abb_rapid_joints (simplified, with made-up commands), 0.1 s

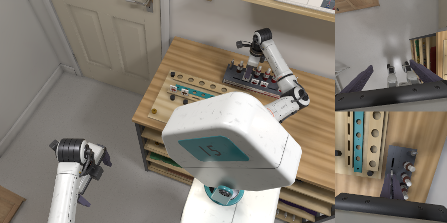R joints -56 49 79 85 -114 103 -48, 83 -713 85, 0 0 -100, 2 -100 0, 5. L joints 117 25 -94 94 -65 96 -111, 432 86 306, 0 0 -100, 0 -100 0, 128. Torso joints 390. Base. Camera 128 234 1172, 19 -47 -86, -93 -38 0
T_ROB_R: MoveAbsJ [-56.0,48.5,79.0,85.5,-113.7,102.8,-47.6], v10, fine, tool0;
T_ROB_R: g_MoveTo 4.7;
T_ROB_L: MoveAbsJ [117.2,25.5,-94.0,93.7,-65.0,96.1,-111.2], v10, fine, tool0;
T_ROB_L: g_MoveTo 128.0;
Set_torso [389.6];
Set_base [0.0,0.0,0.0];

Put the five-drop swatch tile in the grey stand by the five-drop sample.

T_ROB_R: MoveAbsJ [-55.8,48.4,78.4,85.3,-113.8,102.3,-47.6], v30, fine, tool0;
T_ROB_R: g_MoveTo 0.0;
Set_base [0.1,0.0,0.0];
